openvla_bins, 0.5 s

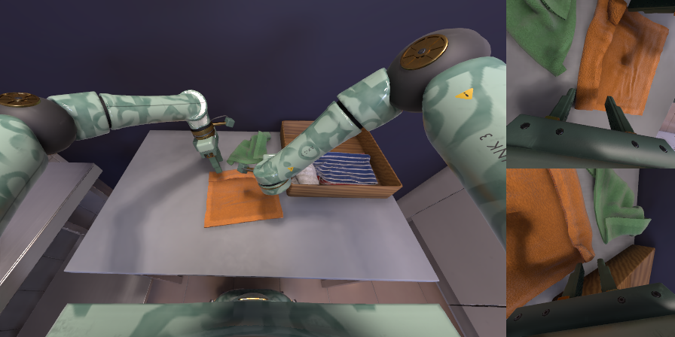R 65 10 604, 10 -3 99, -6 -100 -3, 26. L -122 -17 603, 22 74 64, 10 64 -77, 55. Base. Head 0 52. Camera 1338, 0 -62 -79

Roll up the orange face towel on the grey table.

122 116 128 60 116 130 89 128 128 128 128 128 128 128 128 128 128 128 128
